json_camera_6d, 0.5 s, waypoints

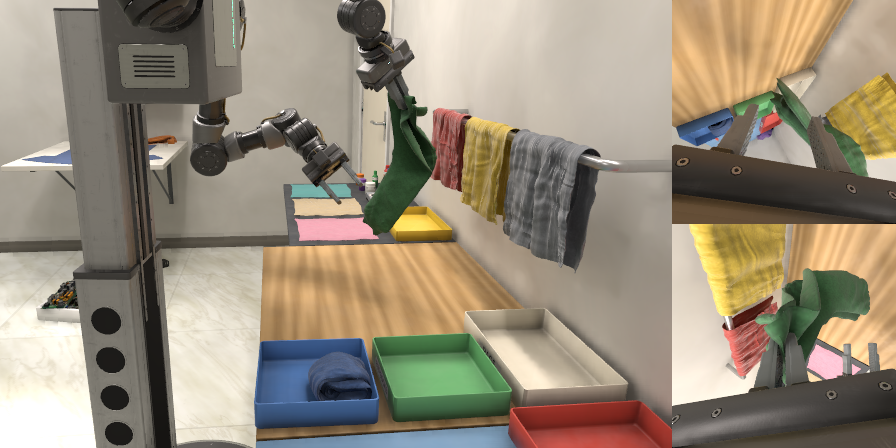R 144 -261 1199, 46 64 61, -70 69 -20, 6. L 29 -82 1392, 57 72 -40, 77 -64 -4, 57. Base. Camera 537, 1 -96 -28
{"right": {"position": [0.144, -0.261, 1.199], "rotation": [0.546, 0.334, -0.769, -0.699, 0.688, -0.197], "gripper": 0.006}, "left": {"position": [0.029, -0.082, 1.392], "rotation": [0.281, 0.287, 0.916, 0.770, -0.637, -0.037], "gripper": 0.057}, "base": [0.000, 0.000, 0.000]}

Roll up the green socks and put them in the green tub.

{"right": {"position": [0.144, -0.261, 1.199], "rotation": [0.546, 0.333, -0.768, -0.698, 0.689, -0.197], "gripper": 0.004}, "left": {"position": [0.045, -0.078, 1.369], "rotation": [0.281, 0.287, 0.916, 0.770, -0.637, -0.036], "gripper": 0.105}, "base": [0.000, 0.000, 0.000]}
